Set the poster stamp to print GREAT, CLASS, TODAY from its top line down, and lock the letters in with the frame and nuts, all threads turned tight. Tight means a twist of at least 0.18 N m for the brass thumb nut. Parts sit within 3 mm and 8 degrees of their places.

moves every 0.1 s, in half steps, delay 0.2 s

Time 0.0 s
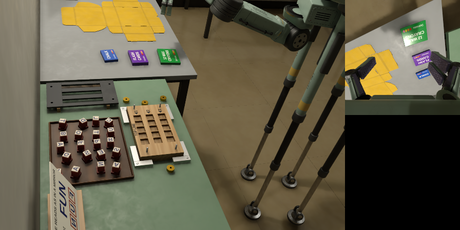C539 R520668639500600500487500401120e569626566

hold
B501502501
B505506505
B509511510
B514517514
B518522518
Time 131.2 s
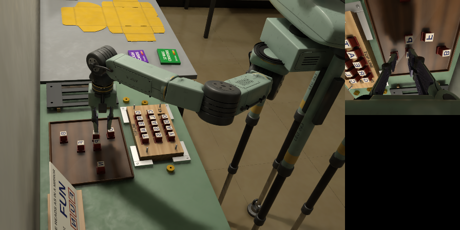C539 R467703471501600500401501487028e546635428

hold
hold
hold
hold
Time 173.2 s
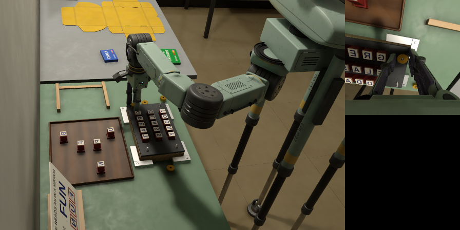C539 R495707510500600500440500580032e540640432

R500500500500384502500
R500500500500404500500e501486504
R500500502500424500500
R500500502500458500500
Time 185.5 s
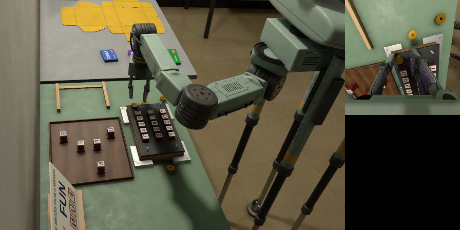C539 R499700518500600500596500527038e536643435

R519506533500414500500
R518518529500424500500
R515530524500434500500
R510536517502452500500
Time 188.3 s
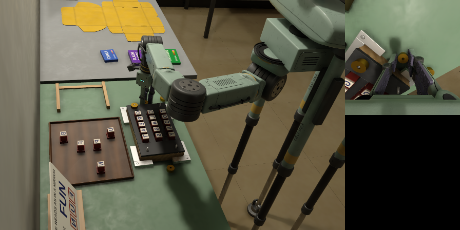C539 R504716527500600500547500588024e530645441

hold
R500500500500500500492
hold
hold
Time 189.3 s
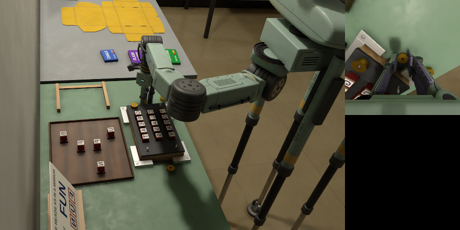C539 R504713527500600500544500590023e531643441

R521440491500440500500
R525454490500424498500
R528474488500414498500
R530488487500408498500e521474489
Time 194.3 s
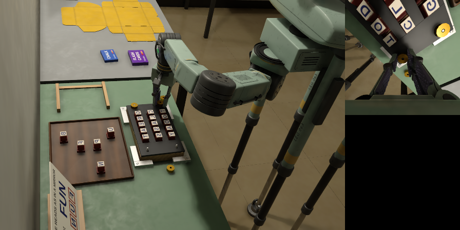C539 R519706517500600500415500553023e544631431

R499500498500608500500
R499502498500610500500
R498502500500610500500e493536494
R498502500500612500500
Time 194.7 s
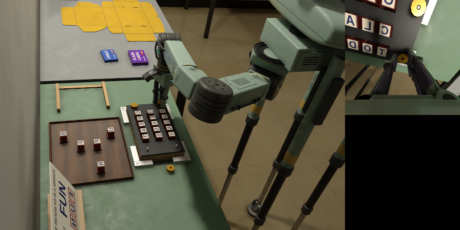C539 R519706516500600500477500597023e543637430

R498502500500612500500
R498502500500610500500
R498502500500610500500
R498502500500610500500
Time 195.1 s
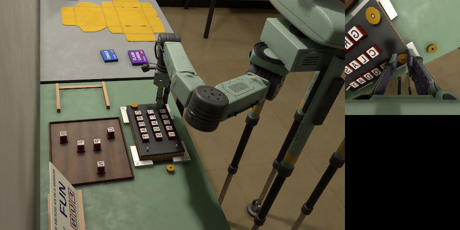C539 R519706516500600500557500582023e542643429

R498502500500612500500
R498502500500610500500e496526499
R500502500500610500500
R500502500500612500500
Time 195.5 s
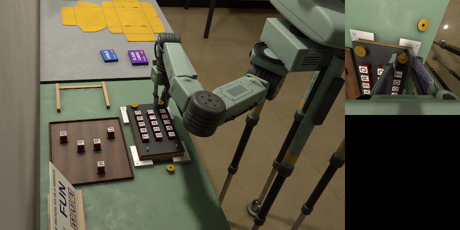C539 R518706517500600500597500524023e541648429

R500502500500612500500
R500502500500610500500
R500502500500612500500e496524501
R500502500500610500500
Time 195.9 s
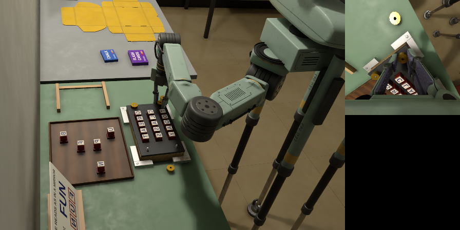C539 R518706517500600500582500443023e541652429

R500502500500610500500
R500502498500610500500
R500502498500612500500e498520501
R500502498500612500500
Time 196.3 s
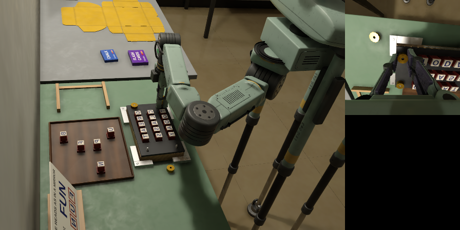C539 R519706517500600500504500400023e540656430

R500502498500610500500
R500502498500608502500
R500502498500592502500
R500502498500568500510
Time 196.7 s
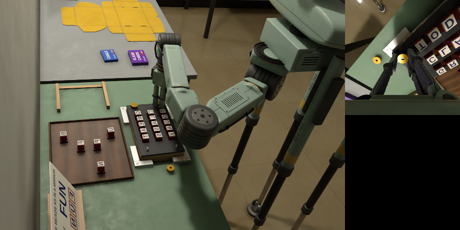C539 R519706517500600500437500423023e540659430

R499502498498510500509
R498502500498456500500
R500500502500414500500e503458497
R500498502500392500500
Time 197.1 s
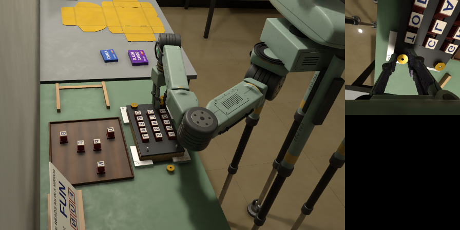C539 R519707516500600500421500438032e540659430

R500498500500386500500
R500500500502384500500
R500500500501382502500
R500500500500382500500
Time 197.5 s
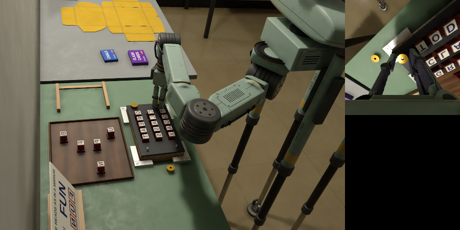C539 R519706517500600500481500402032e541651429

R500500500500384500500
R498500500500380500500
R500500500500384500500
R500500500502382500500
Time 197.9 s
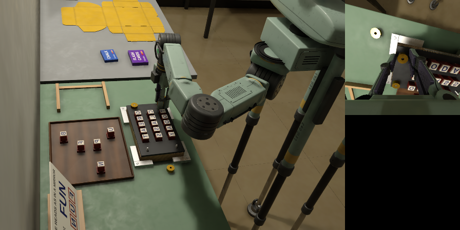C539 R518706517500600500572500431032e541646429

R500500500502380500500
R500500498500382500500
R500500498500384500500
R500500500500382500500e504484501
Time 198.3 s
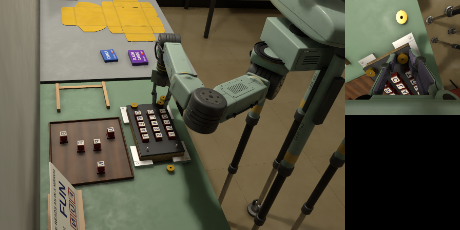C539 R518706517500600500600500500032e542641429

R500500500502382500500
R500500500502382500500
R500498498500384500500
R500500500500384500500e505474505
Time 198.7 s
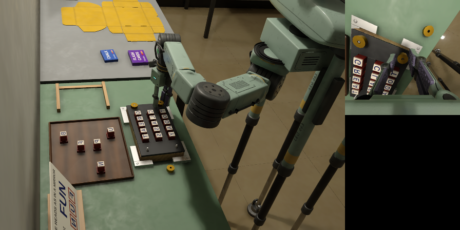C539 R518707516500600500563500578032e543636430

R500500500500380500500
R500500500500384500500
R502500500500382500500e503480503
R502500500502382500500e504490501
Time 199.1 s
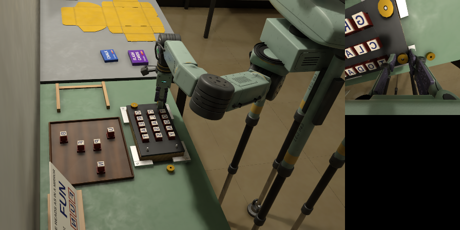C539 R519707516500600500481500598032e545629431

R500500500502382500500e501508494
R500500500500386500500e497510497
R500500500500402500500
R500500500500424500500
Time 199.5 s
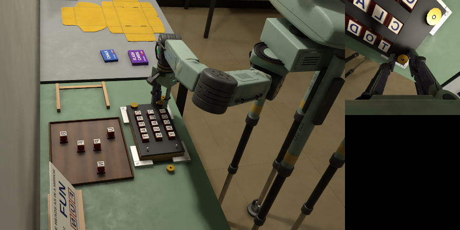C539 R519706516500600500412500548032e545630431

R500500500500458500500
R500500500500484500500
hold
hold
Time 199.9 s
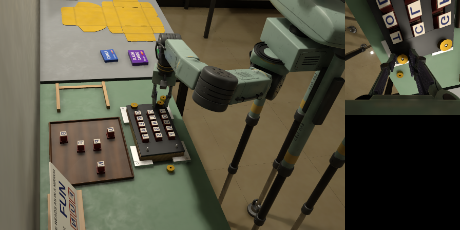C539 R519706516500600500400500504032e545627432

R500500500500530500486
R500500500500562500500
R500500500500592500500e494534492
R500500500500608500500
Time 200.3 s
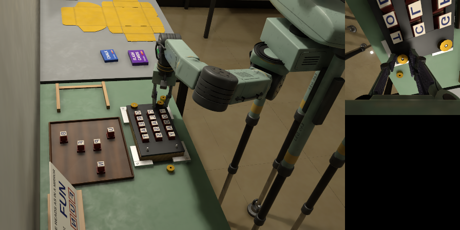C539 R519706516500600500402500518029e545628431

R500500500498618500500
R500500500498618500500
R500500500500618500494e495532495
R500500500500616498500
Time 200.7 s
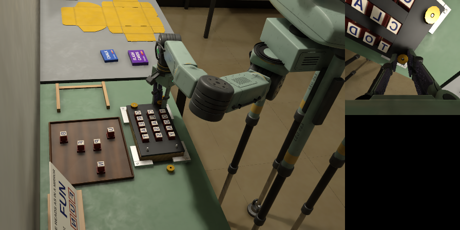C539 R519707516500600500445500584023e543635430

R500500500500620498500
R500500500500616500500e495532497
R500500500500616500500
R500500500500618500500
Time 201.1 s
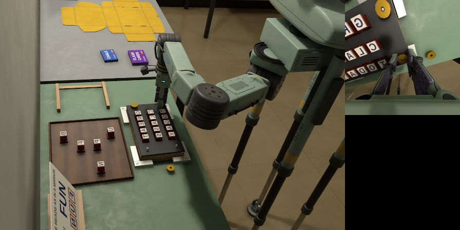C539 R518707516500600500539500592023e542642429

R500500500500618500500
R500500500500618500500
R500500500498620500500e494526501
R500500500498618500500
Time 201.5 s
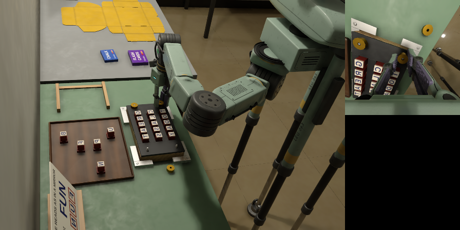C539 R518707517500600500596500529023e541647429

R500500500500616500500
R500500500500620500500
R500500500500618500500
R500500500500618500500
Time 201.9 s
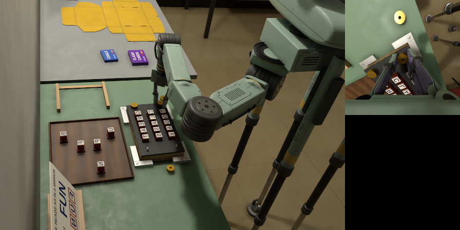C539 R519707517500600500583500445023e541652429

R500500498500616500500e497522503
R500500498500620500500
R500500500500618500500
R500500500500616502500
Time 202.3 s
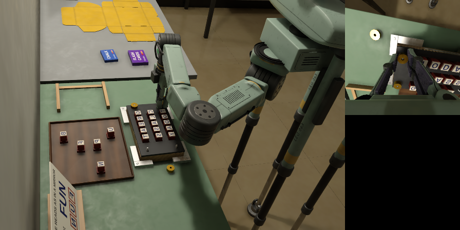C539 R519707517500600500509500400023e540656429

R500500500500616502500
R500500498500616500500e500518500
R500500498498596500500
R500500500498572500510
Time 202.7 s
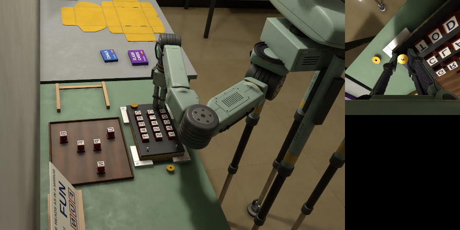C539 R519707517500600500439500421023e540659430

R500500500500514500509
R500500500500456500500
R500500500500414500500
R500500500500392500500e500488500
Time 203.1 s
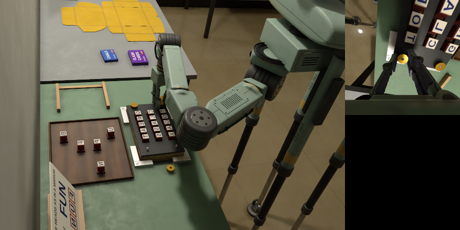C539 R519707517500600500417500444031e540659430

R500500500500384500500
R498500500500382500500
R498500500500382500500e503484497
R500500500500384500500
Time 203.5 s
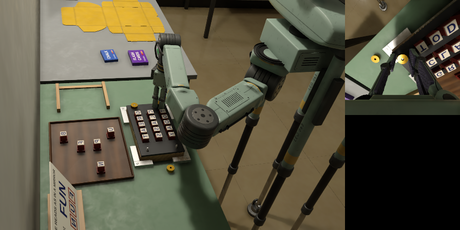C539 R519707517500600500482500402032e540656430

R500500500500384500500
R500500500500384500500e503488497
R498500500500380500500
R498500500500384502500
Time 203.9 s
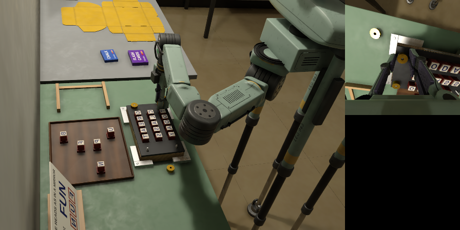C539 R519707517500600500564500423032e540653429

R500500500500382502500
R502498500502382500500
R500500500502384500500e505486497
R500500498500382500500
